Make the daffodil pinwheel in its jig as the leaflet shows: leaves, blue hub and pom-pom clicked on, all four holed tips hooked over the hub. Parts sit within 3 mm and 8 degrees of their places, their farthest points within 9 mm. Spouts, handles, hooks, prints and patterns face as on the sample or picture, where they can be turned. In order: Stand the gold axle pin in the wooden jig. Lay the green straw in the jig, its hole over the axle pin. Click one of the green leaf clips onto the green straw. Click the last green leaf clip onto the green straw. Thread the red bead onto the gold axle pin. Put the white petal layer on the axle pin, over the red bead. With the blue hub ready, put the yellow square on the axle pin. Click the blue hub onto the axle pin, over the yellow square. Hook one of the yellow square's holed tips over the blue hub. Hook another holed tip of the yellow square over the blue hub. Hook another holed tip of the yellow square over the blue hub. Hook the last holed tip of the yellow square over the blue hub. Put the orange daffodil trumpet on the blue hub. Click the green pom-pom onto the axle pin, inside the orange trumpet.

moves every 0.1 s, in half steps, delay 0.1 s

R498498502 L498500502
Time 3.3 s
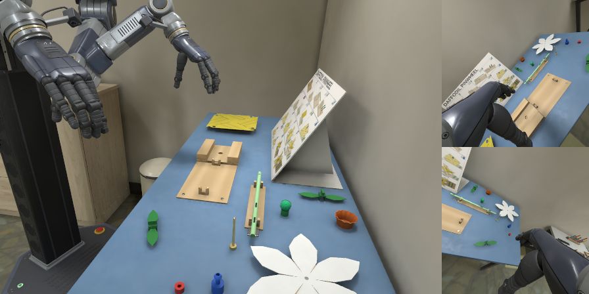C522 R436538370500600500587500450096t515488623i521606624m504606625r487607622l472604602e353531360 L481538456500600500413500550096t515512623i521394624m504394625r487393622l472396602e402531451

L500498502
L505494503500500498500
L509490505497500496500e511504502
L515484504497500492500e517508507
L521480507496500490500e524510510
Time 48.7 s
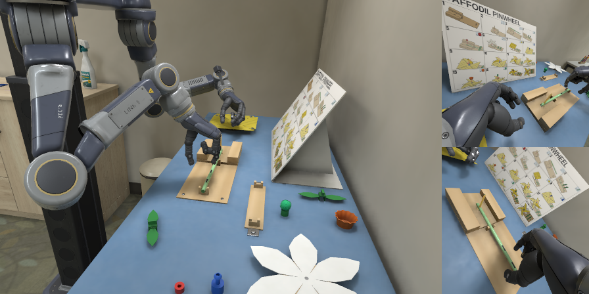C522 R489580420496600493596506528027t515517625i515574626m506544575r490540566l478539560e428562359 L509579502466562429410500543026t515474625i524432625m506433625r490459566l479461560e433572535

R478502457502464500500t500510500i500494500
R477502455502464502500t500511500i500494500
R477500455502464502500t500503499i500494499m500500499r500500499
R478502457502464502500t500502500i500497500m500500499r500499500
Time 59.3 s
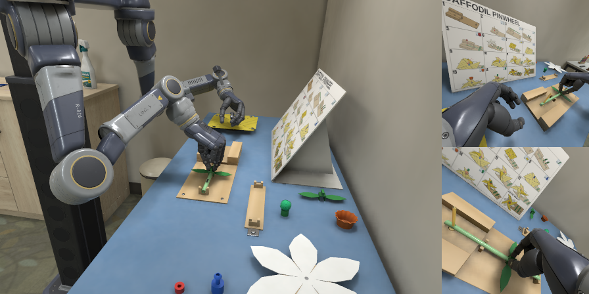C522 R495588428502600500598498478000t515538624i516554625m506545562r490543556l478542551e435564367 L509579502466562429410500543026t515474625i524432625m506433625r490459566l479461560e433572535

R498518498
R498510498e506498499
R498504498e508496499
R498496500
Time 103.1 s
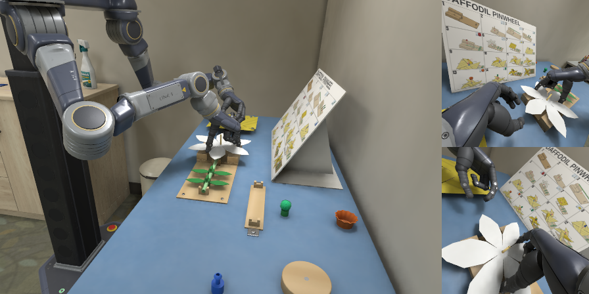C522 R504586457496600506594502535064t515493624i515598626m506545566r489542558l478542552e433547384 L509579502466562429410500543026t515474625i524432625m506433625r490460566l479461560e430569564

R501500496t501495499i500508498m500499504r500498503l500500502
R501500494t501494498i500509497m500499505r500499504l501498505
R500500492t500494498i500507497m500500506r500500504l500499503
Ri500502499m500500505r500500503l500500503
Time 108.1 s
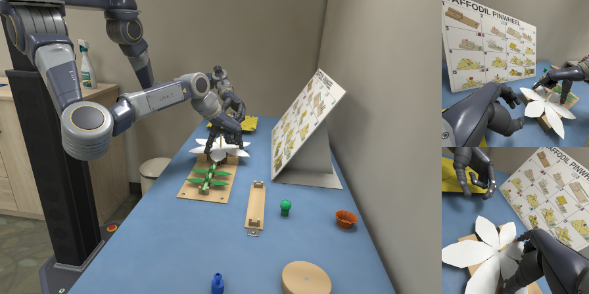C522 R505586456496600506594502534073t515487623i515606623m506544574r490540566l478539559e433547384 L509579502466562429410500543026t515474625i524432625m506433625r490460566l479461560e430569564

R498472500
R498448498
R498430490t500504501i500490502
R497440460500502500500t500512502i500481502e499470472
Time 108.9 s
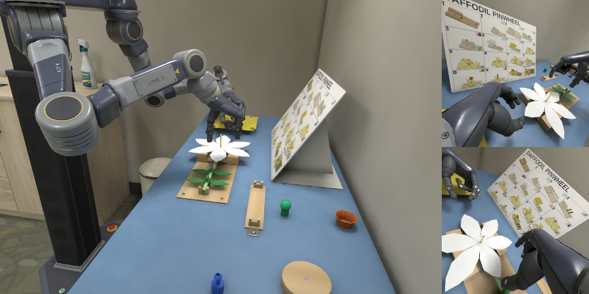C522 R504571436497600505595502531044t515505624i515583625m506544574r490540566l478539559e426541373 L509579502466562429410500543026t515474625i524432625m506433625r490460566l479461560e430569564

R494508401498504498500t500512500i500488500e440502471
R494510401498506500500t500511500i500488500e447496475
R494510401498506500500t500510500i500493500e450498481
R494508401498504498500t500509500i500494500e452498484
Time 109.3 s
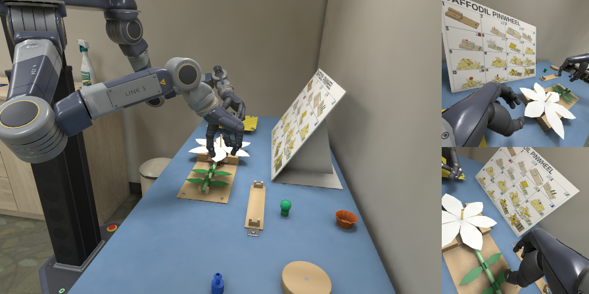C522 R503574414497600504596502527023t515518625i515568626m506544574r490540566l478539559e413541368 L509579502466562429410500543026t515474625i524432625m506433625r490460566l479461560e430569564

R494508401498504498500t500510500e457498486
R494508401498506500500t500501499i500495499e463496489
R494508401498506500500t501506499i501491498m500500498r500500498l501500498e470496491
R494508401498506498500t500501500i500499500m500500501r501500500l501500500e474496493
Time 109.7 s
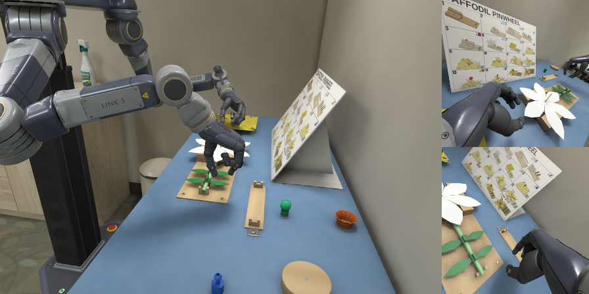C522 R502576392498600503597501523013t515525624i516562625m506544573r490540565l478539559e404541365 L509579502466562429410500543026t515474625i524432625m506433625r490460566l479461560e430569564

R494508403t500506499i500497499m500499500e480494493
R494506403498504498500t499501501i499504501m500500501r500500501l500500501e487492494 L498498500
R492508402498506498500e491492494
R492508402498506498500e499492494
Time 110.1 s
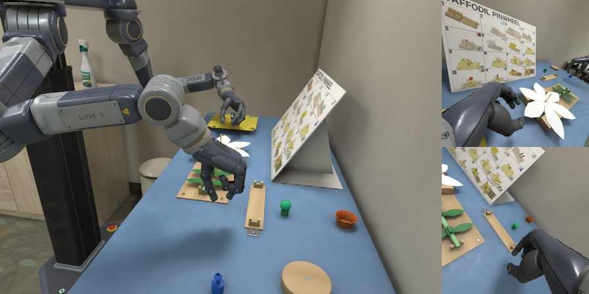C522 R501578372499600502598501520009t515529624i515562625m506543574r490540566l479539559e401540364 L509579502466562429410500543026t515474625i524432625m506433625r490460566l479461560e430569564

R494508403498506500500e503488493
R494508403498506498500e509486494
R495508405498504498500e513486495
R494506414498504498500e519486494
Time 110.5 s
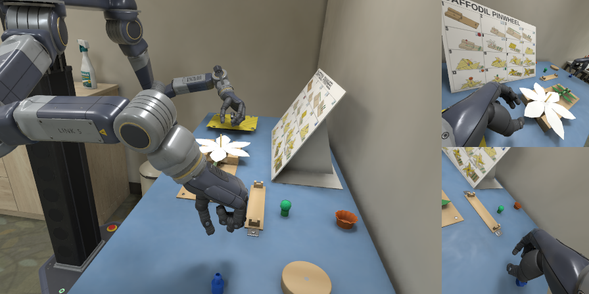C522 R500580347500600501599500515011t515528625i515564625m506544574r490540566l479539559e401537363 L509578502466562429410500543026t515474625i524432625m506433625r490460566l479461560e430569564

R495504428498504498500t500501499e519486494
R496502446498504500500
R497500464
R497500484
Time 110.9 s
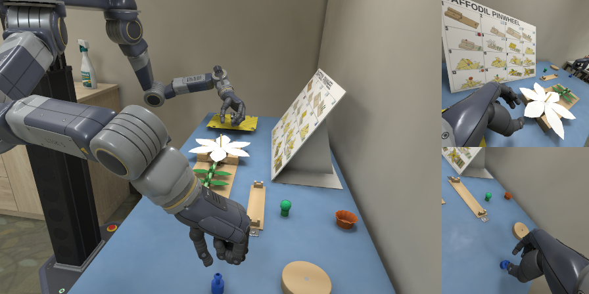C522 R499581334500600501599500513010t515529624i515564625m506544574r490540566l479539559e405534362 L509579502466562429410500543026t515474625i524432625m506433625r490460566l479461560e430569564

hold
R498498502
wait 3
R499498504
hold
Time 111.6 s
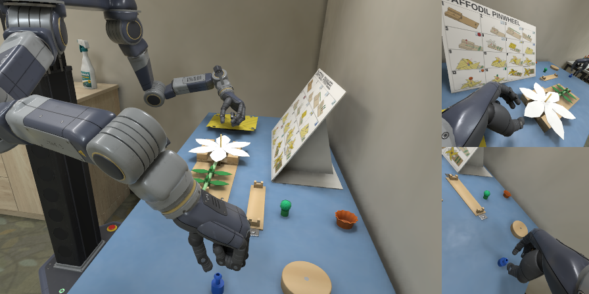C522 R499581334500600500599500513010t515529624i515564625m506544574r490540566l479539559e405534362 L509579502466562429410500543026t515474625i524432625m506433625r490460566l479461560e430569564

hold
R498498502
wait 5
R498510502498500498500
R498522502
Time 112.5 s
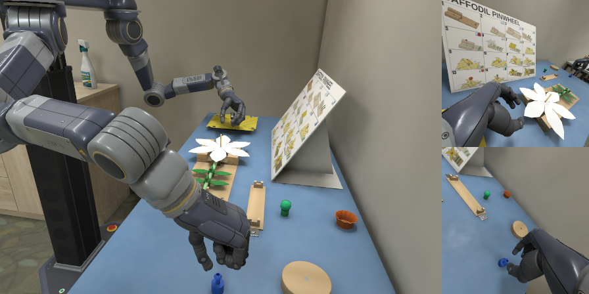C522 R499582334500600500599500513010t515529624i515564625m506544574r490540566l479539559e405534362 L509579502466562429410500543026t515474625i524432625m506433625r490460566l479461560e430569564

R496530503
R498530502
R498524502
R498516502
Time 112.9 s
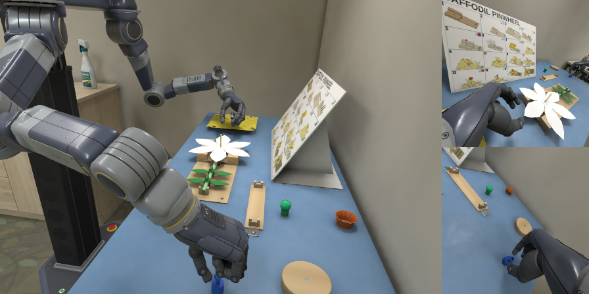C522 R499589334500600500599500513010t515529624i515564625m506544574r490540566l479539559e405538364 L509579502466562429410500543026t515474625i524432625m506433625r490460566l479461560e430569564

hold
hold
Rt500503500i500496500
Rt500504500i500495500
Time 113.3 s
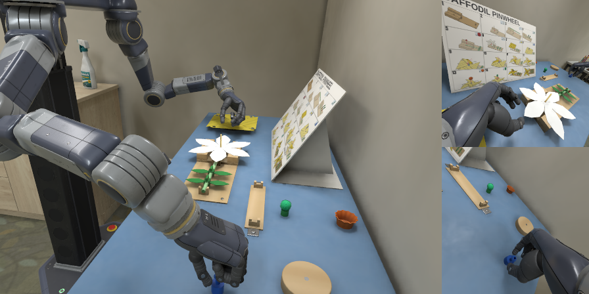C522 R499590334500600499599500513010t515529624i515564625m506544574r490540566l479539559e405538364 L509579502466562429410500543026t515474625i524432625m506433625r490460566l479461560e430569564

Ri500495500
Rt500503500i501494500
Rt500503500i501495500
Rt500503501i501494500
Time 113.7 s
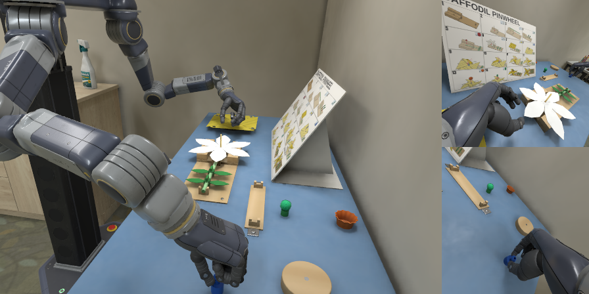C522 R499590334500600499599500513002t515533624i516557626m506544574r490540566l479539559e405538364 L509579502466562429410500543026t515474625i524432625m506433625r490460566l479461560e430569564

Rt500504500i501494499
Rt500502499i500496498
Rm500500498r500500499l500500499
Ri500498499r500500498l500501498
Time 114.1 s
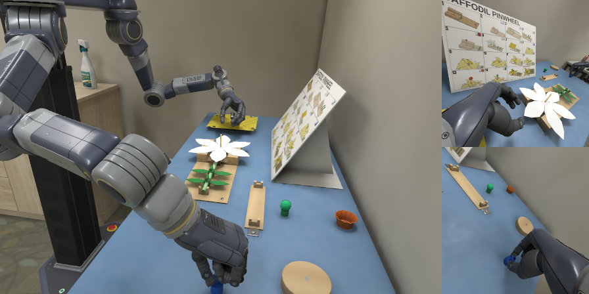C522 R499590334500600499599500513000t515534624i516554625m506544574r490540566l479539559e405538364 L509579502466562429410500543026t515474625i524432625m506433625r490460566l479461560e430569564

Rm500500497r500500497
Rt500503499l501500498
hold
R498498502t501504499i501496499m500500499r500501499 Lt500497500i500503501m500503500
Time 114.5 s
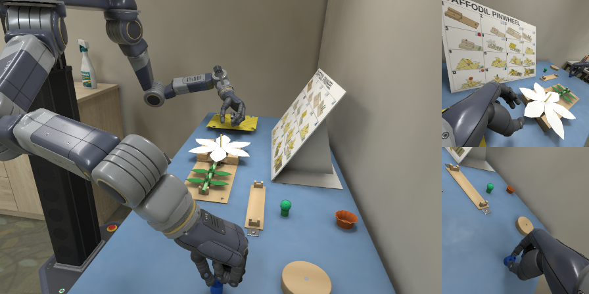C522 R499590334500600499599500513000t515534624i516555626m506544571r490540563l479540557e405538364 L509579502466562429410500543026t515474625i524432625m506433625r490460566l479461560e430569564

R498494513t501505499i501495499m500500498r500501498l500501499 L498500511501494504500t500496499i500501500m500502499r500500499l500500499
R497490529t501506499i501495498m500500497l500501498 L496500523502488510500t500493499i499502500m500503499r500500497l500500498
R497484549500498500500i501495498r500501498e480506500 L496498535505482515500t500498500i500502500m500501500r500499500l500500499
R494480566m500500498r500501498l500500498e473506499 L496498543506476519500t500496499i500504499m500502499r500499499l500499499
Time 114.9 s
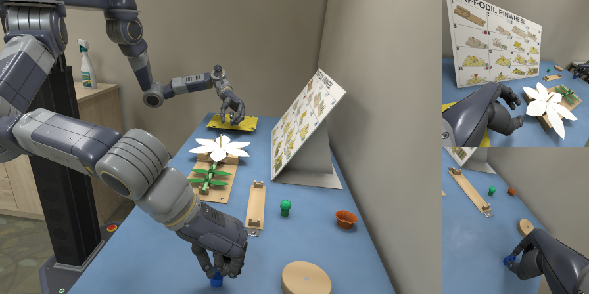C522 R499588340500600499599500514000t515535624i517554625m506544568r490541561l479540555e402539364 L509578506468561427407493535018t515468624i523435625m506436625r490460565l479461559e428569564

R495474582500496500500e474508503 L494500546506474521500t500503501i500501500m501500501r500500501l500500501
R497470592500496500500e480508504 L494500546506474521500r500500501
R495470594500496500500e484506503 L496500545506474521500m500499501
R496472596500494500500e490506502 L496500545506474521500t500501500
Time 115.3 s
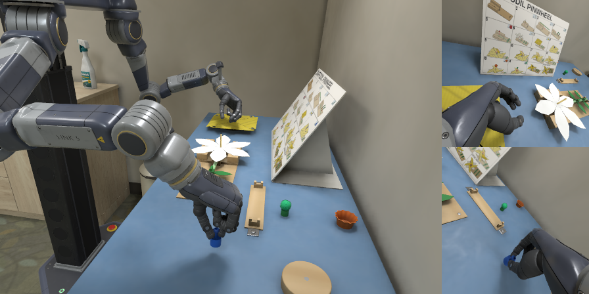C522 R498583357500600499599500516000t515535624i517555625m506544567r490542559l479540554e398541365 L509579515473559424404478517019t515470625i523436625m507436626r490460566l479461559e424570564

R495472594e498504502 L496498545506474521500
R495470594502496500500e504502501 L494500546506472521500
R495470594502494500500e510500500 L494500546506474521500
R496472596e518498501 L496498543506474521500
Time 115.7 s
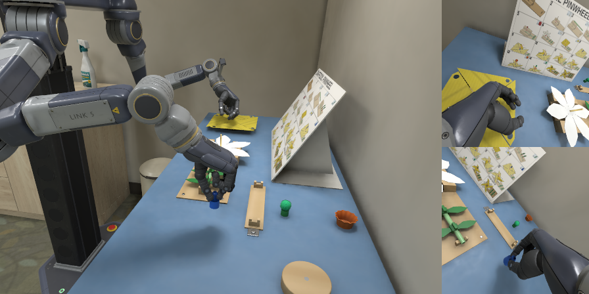C522 R498577378501600499598499519000t515535624i517555625m506544567r490542559l479540554e396542365 L508579525479559422408461496020t515471624i523436625m506436626r490460566l479461559e422569566

R495472594500496502500 L496498543506474521500
R495472594500494500500 L494500546506474521500e500488520
R495470594500494500500 L494500546506474521500
R495470593500496500500 L496498543506474521500
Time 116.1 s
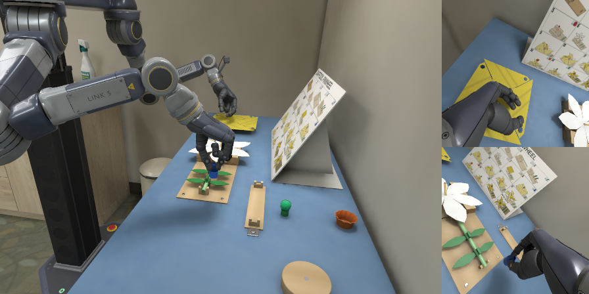C522 R497570402500600499597500524000t515535624i517555625m506544567r490542559l479540554e403541365 L508579536486559421420446473020t515471624i523436625m506436626r490460566l479461559e421567570

R495474584502496500500 L496498543506474521500
R497478572502496500500e542490504 L496498543506474523500
R497484551 L494498544506474523500
R496490533500498500500 L494498544508474521500
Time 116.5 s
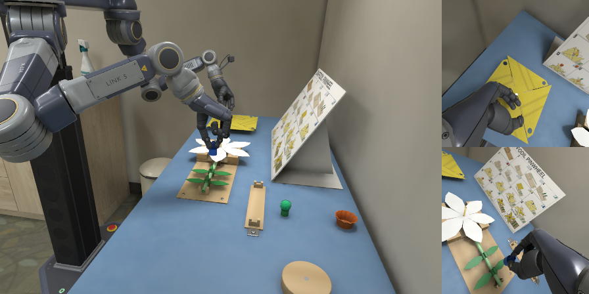C522 R496565418501600500597500526000t515535624i517555625m506544567r490542559l479540554e412540366 L507579546492561421438435456020t515471624i523436625m506436626r490460566l479461559e423564574

R497494517 L496498542506474521500
L496498542506474521500
L496498542506474521500
L496498543506474521500e513478524
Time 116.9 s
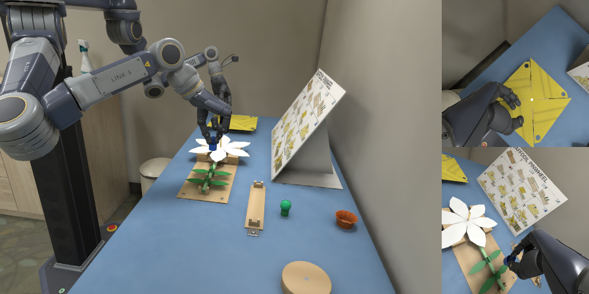C522 R496564420500600500596500526000t515535624i517555625m506544567r490542559l479540554e413539367 L507578556498564423460429442020t515471624i523436625m506436626r490460566l479461559e426561578

L494498544506474521500
L494498544506474521500
L496500542506474521500e515472526
L496504542508474521500e511464535
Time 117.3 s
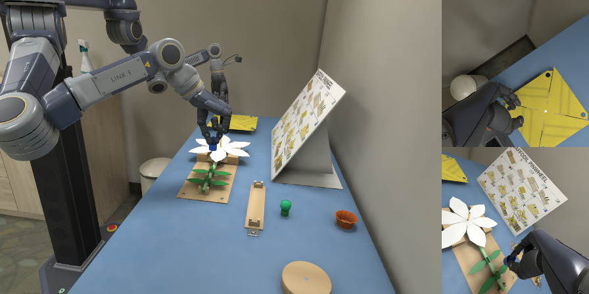C522 R496564420500600500596500526000t515535624i517555625m506544567r490542559l479540554e413539367 L506578564502567426482427434020t515471624i523436625m506436626r490460566l479461559e428558581

L496514543508476519500e506466531
L496524542505480517500e502472524
L497528527502488510500e500486512
L498524513
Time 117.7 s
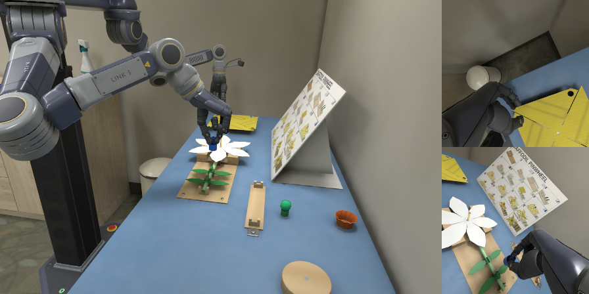C522 R496564420500600500596500526000t515535624i517555625m506544567r490542559l479540554e413539367 L506584574505571429505429430020t515471624i523436625m506436626r490460566l479461559e429550588

L496514503
hold
hold
hold
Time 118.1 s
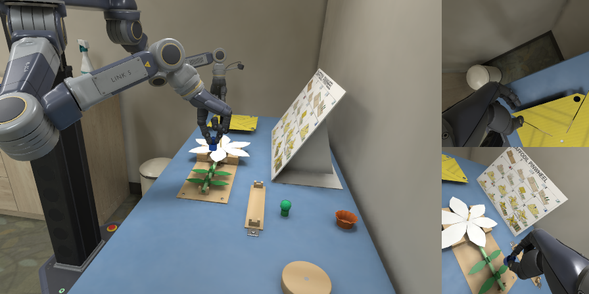C522 R496564420500600500596500526000t515535624i517555625m506544567r490542559l479540554e413539367 L506586575505571429505429429020t515471624i523436625m506436626r490460566l479461559e428551588

hold
hold
R497500496
hold
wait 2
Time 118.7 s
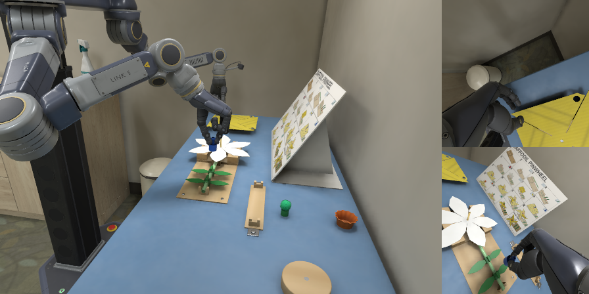C522 R496565420500600500596500526000t515535624i517555625m506544567r490542559l479540554e413539367 L506585575505571429505429429020t515471624i523436625m506436626r490460566l479461559e428551588

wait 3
L499506496
L499516494
L496522489
L497522482
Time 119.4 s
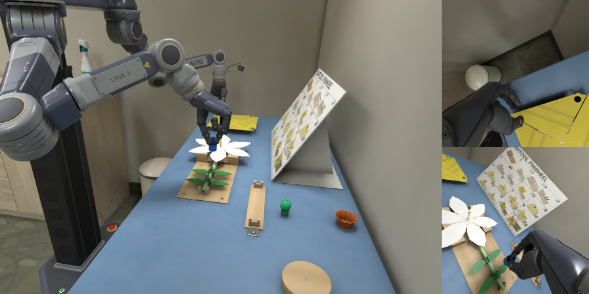C522 R496565420500600500596500526000t515535624i517555625m506544567r490542559l479540554e413539367 L506588574505571429505429430020t515471624i523436625m506436626r490460566l479461559e428552587

L499514474
L500504467
L499498472492500500500
L500496478484500499500
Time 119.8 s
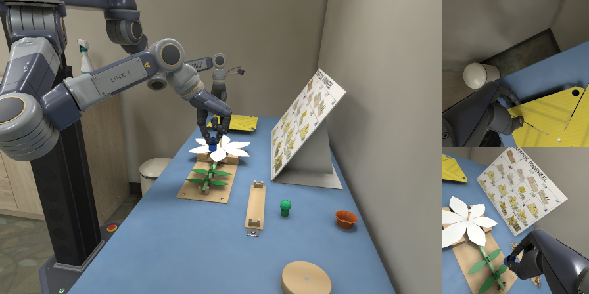C522 R496565420500600500596500526000t515535624i517555625m506544567r490542559l479540554e413539367 L506591568505570429504429430020t515471624i523436625m506436625r490460566l479461559e428554585

L498494490475500499500
L498492502469500498500t500496500i500504500m500504500
L498492509467500498500t500496499i500502499m500502499r500500499e499498504
L497492507467500498500t500497500i500503500m500503500r499500500e499496504
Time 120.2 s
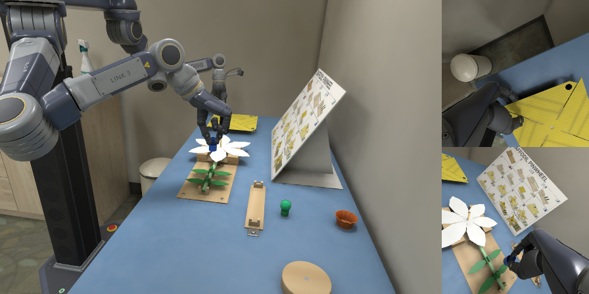C522 R496565420500600500596500526000t515535624i517555625m506544567r490542559l479540554e413539367 L506589566505554416504416446016t515469624i523438625m506438626r490460566l479461559e428556583

L497492507467500496500t500497499m500502499
L497492507469500498500t500499500m500501500r500500501
L497492507469500498500t500497499m500501499r501500500
L499492506469500498500t500502501m500499501
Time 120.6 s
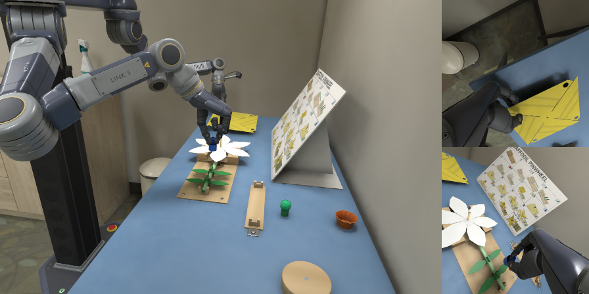C522 R496565420500600500596500526000t515535624i517555625m506544567r490542559l479540554e413539367 L506586567506528404502404472011t515466624i523440625m506440625r490460566l479461560e429555583

L499494504473500499500t500501501m500500501
L498494502482500499500
L498496500491500498500
hold
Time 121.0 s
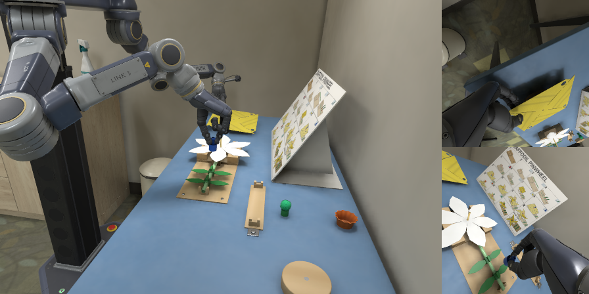C522 R496565420500600500596500526000t515535624i517555625m506544567r490542559l479540554e413539367 L506585568507514401501401486012t515467625i523440625m506440626r491460566l479461559e430555583

hold
L498498500t500495500i500504500m500505500
Lt500494500i500505500m500506500
Lt500494500i500506500m500506500
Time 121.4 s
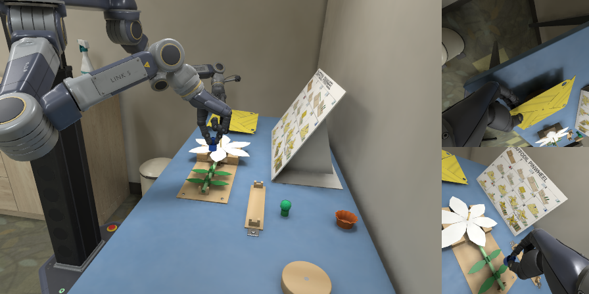C522 R496565420500600500596500526000t515535624i517555625m506544567r490542559l479540554e413539367 L506585568507514401500401486007t515464625i523441626m506442626r491460566l479461559e430555583

Lt500494500i500506500m500506500
Lt500496500m500502500
Lt500494498i500502499m500502498r499500499l500500499
Lt500493497i499502498m500503497r499500497l501500497
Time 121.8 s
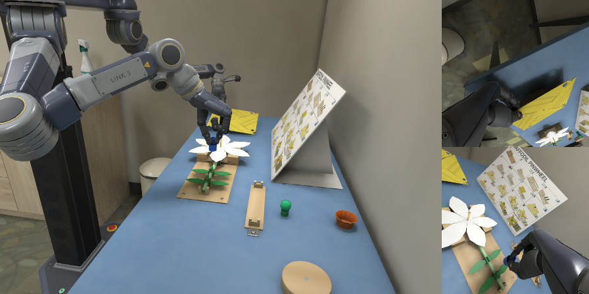C522 R496565420500600500596500526000t515535624i517555625m506544567r490542559l479540554e413539367 L506585568507514401501401486000t515460625i524447626m506447626r490460566l479461559e430555583

Lt500491497i499503498m500505498
Lt500493498i499504499r500500497l501500497
Lr500500497
Ll500499498
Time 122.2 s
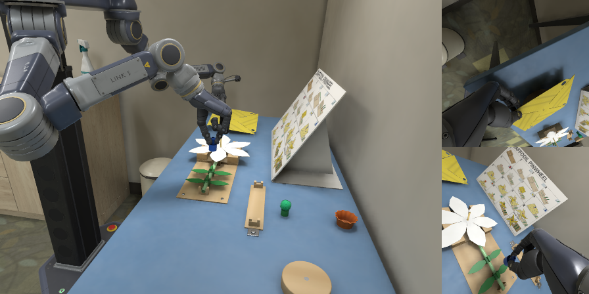C522 R496565420500600500596500526000t515535624i517555625m506544567r490542559l479540554e413539367 L506585568507514401501401486000t515459625i524446626m507448626r490460562l479461556e430555583

hold
Lt501492497r500499498l500499499
hold
hold
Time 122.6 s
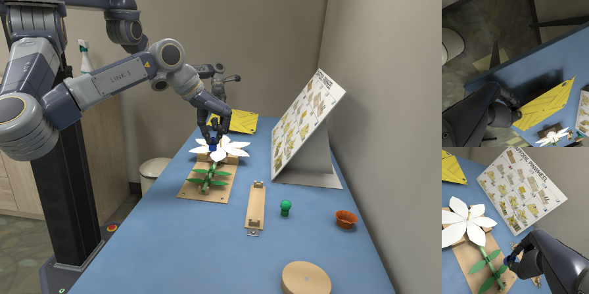C522 R496565420500600500596500526000t515535624i517555625m506544567r490542559l479540554e413539367 L506585568507514401501401486000t515459625i524447626m507448626r490459560l479460554e430555583

L498490498498500500500t501490497i499505498m499505498r500499499l500499499
L498478498496500499500t501489497r500499498l500499498
L497462496491498494500e493494507
L493450487486498490500r500499498l500499498e482492514
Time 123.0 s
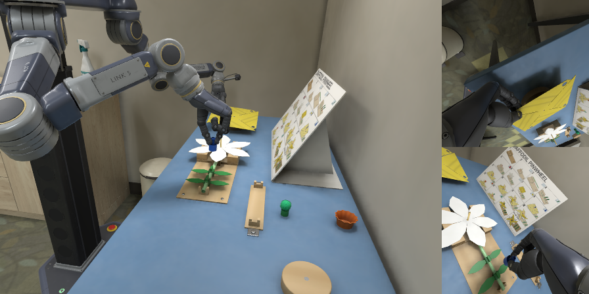C522 R496565420500600500596500526000t515535624i517555625m506544567r490542559l479540554e413539367 L506581568507511401500401489000t515459625i524447626m506448626r490458558l478459553e430555583

L488454456486498492500e469502508
L483468422489498496500e463522489
L480482404493500497500e470536469
L478490402e474540460
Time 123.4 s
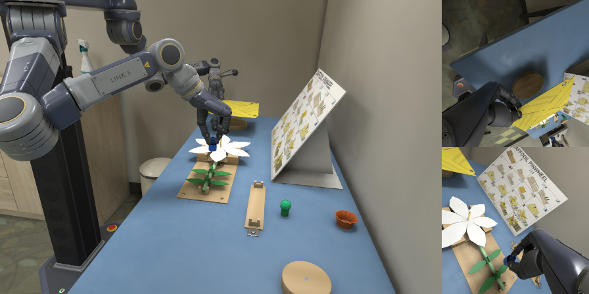C522 R496565420500600500596500526000t515535624i517555625m506544567r490542559l479540554e413540367 L503573555509502400495400497000t515459625i524447626m506448626r490458557l478458551e424556584

L478494404e478536457
L480496402e482534457
L480496404e484532456
L478498404m500505497r500499499e485530454
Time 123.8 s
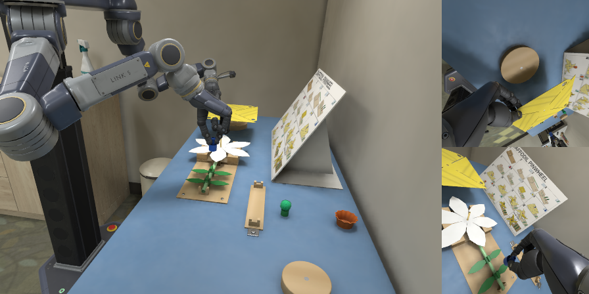C522 R496565420500600500596500526000t515535624i517555625m506544567r490542559l479540554e413539367 L499572533509502400494400498000t515459625i524447626m506448626r490458557l478458551e419565574

L478498402e487526454
L480498404e490524455
L480500404e492522455
L478502404e491520453
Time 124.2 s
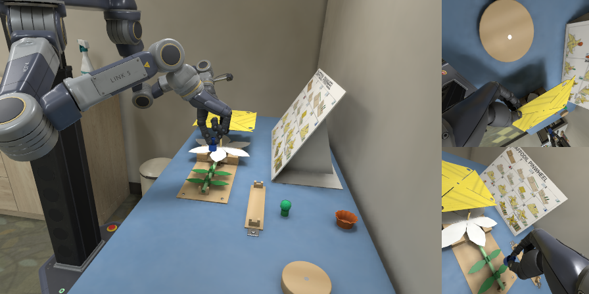C522 R496565419500600500596500526000t515535624i517555625m506544567r490542559l479540554e413539367 L495571512509502400494400498000t515459625i524447626m506448626r490457556l478458551e416571564

L480506412e489516453
L484512426e490514457
L488510447e492510469
L492506469e495506483
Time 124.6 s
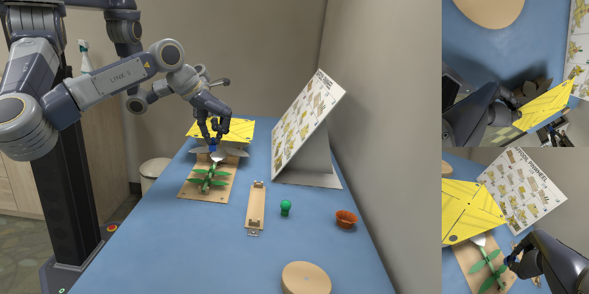C522 R496565419500600500596500526000t515535624i517555625m506544567r490542559l479540554e413539367 L491573493509502400494400498000t515459625i524447626m506448626r490457556l478458551e413575553

L495504487e499502492
hold
hold
hold
